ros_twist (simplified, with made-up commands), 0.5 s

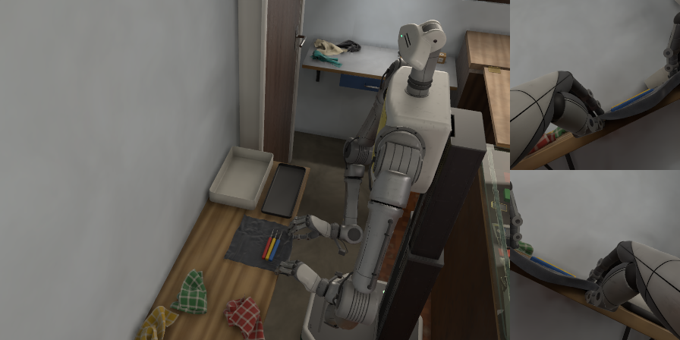R 363 54 12, 83 21 -52, 54 0 84, 8, tips 16 36 134, 25 61 136, 7 61 135, -11 63 131. L 359 228 12, 83 -20 -52, -53 0 -85, 3, tips 17 -41 135, 25 -59 136, 6 -60 135, -11 -64 131. Base. Camera 178 1222 1371, 21 -72 -66, -96 -29 1

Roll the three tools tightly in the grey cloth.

right_twist: {linear: {x: -0.005, y: -0.001, z: -0.006}, angular: {x: 0.00, y: 0.00, z: 0.00}}
right_gripper: {position: 0.000}
right_thumb: {thumb_x: 0.002, thumb_y: 0.015, thumb_z: 0.001}
right_index: {index_x: 0.000, index_y: -0.014, index_z: -0.001}
right_middle: {middle_x: 0.000, middle_y: -0.016, middle_z: 0.000}
right_ring: {ring_x: 0.000, ring_y: -0.016, ring_z: 0.000}
left_twist: {linear: {x: -0.004, y: 0.000, z: -0.004}, angular: {x: 0.00, y: 0.00, z: 0.00}}
left_gripper: {position: 0.000}
left_thumb: {thumb_x: 0.001, thumb_y: -0.014, thumb_z: 0.001}
left_index: {index_x: 0.000, index_y: 0.013, index_z: -0.001}
left_middle: {middle_x: 0.000, middle_y: 0.016, middle_z: 0.001}
left_ring: {ring_x: 0.000, ring_y: 0.015, ring_z: 0.000}
cmd_vel: {linear: {x: 0.000, y: 0.000}, angular: {z: 0.000}}
